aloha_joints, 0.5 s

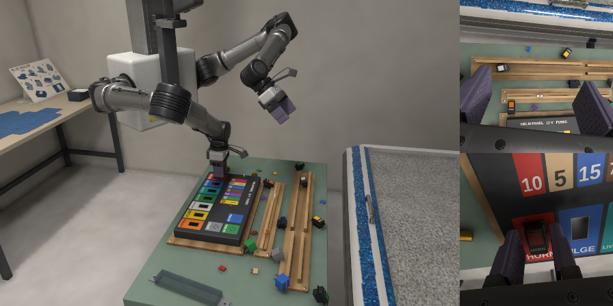R joints 100 3 -123 118 -97 57 84, 329 29 56, 0 0 -100, 50 -86 0, 31. L joints 125 29 -119 117 -110 78 111, 545 142 312, 64 23 -74, 37 -93 3, 91. Torso joints 365. Base. Camera 1178 -766 705, -63 64 -44, 72 70 -2
[2.181, 0.507, -2.079, 2.033, -1.914, 1.359, 1.934, 0.97, 1.745, 0.054, -2.148, 2.067, -1.687, 0.994, 1.468, 0.33, 0.365, 0.000, 0.000, 0.000]

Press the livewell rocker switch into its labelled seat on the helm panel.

[2.061, 0.794, -2.115, 2.068, -1.791, 1.260, 2.126, 0.37, 1.866, 0.105, -2.031, 2.126, -1.525, 1.063, 1.412, 0.33, 0.364, 0.000, 0.000, 0.000]
